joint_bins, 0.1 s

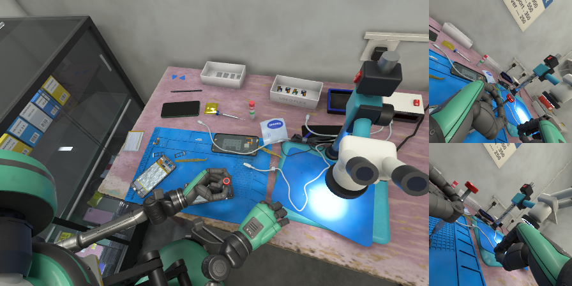R joints 24 21 -62 106 -42 -53 67, 494 46 50, 61 10 -79, 76 24 61, 0, tips 13 40 123, 21 48 125, 4 50 125, -12 51 122, -28 53 109. L joints -30 0 -4 122 121 0 -38, 429 148 81, 75 -65 -12, -65 -76 0, 0, tips 19 -38 106, 19 -54 107, 7 -45 63, -10 -43 56, -22 -41 51. Torso joints 245. Camera 362 -77 694, 13 52 -84, 88 -45 -15

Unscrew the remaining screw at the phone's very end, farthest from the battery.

128 128 128 128 128 128 128 1 128 128 128 128 128 128 128 128 128 128 128 128 128 128 128 128 129 128 129 128 129 128 0 128 128 128 128 128 128 128 128 128 128 128 128 128 128 128 128
